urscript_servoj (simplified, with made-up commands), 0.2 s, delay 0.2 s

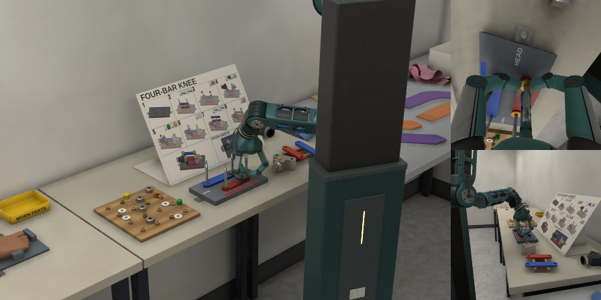R joints -65 -18 113 -33 -72 -122, 229 189 28, 0 0 -100, -98 -20 0, 17, tips 0 -17 136, 15 8 136, -14 8 136. Torso joints 811. Base. Camera -1654 836 1052, 87 -27 -42, -30 -95 -1
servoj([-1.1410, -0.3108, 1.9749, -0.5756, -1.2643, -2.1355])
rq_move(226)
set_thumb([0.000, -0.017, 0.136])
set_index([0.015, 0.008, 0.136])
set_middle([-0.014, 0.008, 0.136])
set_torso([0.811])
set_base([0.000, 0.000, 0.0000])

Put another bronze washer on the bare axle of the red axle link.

servoj([-1.1384, -0.3101, 1.9578, -0.5785, -1.2479, -2.1277])
rq_move(251)
set_thumb([0.000, -0.016, 0.135])
set_index([0.013, 0.006, 0.135])
set_middle([-0.013, 0.005, 0.135])
set_base([0.000, 0.000, 0.0002])
